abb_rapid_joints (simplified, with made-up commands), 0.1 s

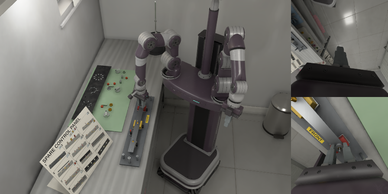R joints 24 1 65 109 1 6 153, 262 -280 887, 0 0 -100, 1 -100 0, 25. L joints 38 -7 1 135 12 42 -47, 288 331 1143, 22 0 -98, 0 100 0, 0. Torso joints 761. Base. Camera 1307 664 2309, -55 -47 -69, -63 78 -3
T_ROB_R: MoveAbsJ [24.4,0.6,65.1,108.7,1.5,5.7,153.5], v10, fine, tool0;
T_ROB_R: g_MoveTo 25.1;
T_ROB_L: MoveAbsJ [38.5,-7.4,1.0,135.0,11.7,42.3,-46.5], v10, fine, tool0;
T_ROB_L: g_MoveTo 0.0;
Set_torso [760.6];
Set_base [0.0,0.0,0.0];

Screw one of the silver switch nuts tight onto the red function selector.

T_ROB_R: MoveAbsJ [24.6,0.5,65.1,108.8,1.2,5.7,153.7], v10, fine, tool0;
T_ROB_R: g_MoveTo 35.1;
